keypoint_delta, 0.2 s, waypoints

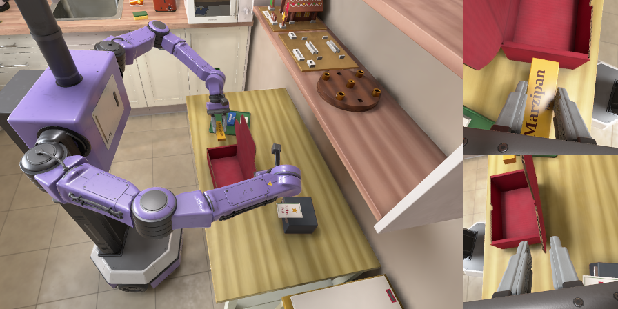R 142 731 525, -16 76 63, 97 0 24, 26. L -7 843 852, 12 85 -52, -98 0 -22, 36. Base. Camera 954, 4 77 64, 100 -6 0

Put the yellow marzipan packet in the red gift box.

R500499501500502497500502497 L510496446508500500499500501 B500500500
